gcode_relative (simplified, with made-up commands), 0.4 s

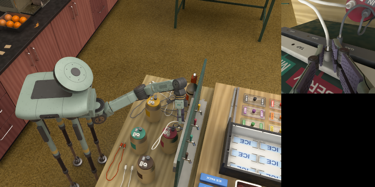R 789 -204 389, 1 -52 -86, 31 81 -49, 16. Base. Camera 550 -1235 1822, 0 67 -75, 100 -4 -4

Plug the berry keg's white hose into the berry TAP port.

G91 G1 X-18.0 Y7.1 Z0.7 A0.7 B1.9 C-0.9 S0.0
M100 (base) 1.1 -0.4 0.0
